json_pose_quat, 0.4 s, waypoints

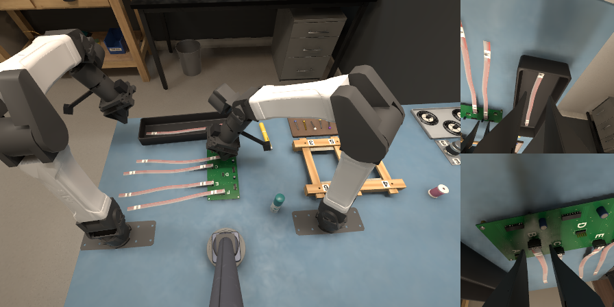R 287 -11 36, -3 49 -87, -100 -2 2, 30. L 397 306 117, 6 -36 -93, 100 7 3, 27. Camera -91 -5 632, 54 -4 -84, -7 -100 0
{"right": {"position": [0.287, -0.011, 0.036], "rotation": [0.172, -0.689, 0.678, 0.187], "gripper": 0.030}, "left": {"position": [0.397, 0.306, 0.117], "rotation": [0.144, 0.673, 0.717, -0.113], "gripper": 0.027}}

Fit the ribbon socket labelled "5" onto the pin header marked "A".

{"right": {"position": [0.287, -0.011, 0.022], "rotation": [0.170, -0.685, 0.683, 0.187]}}
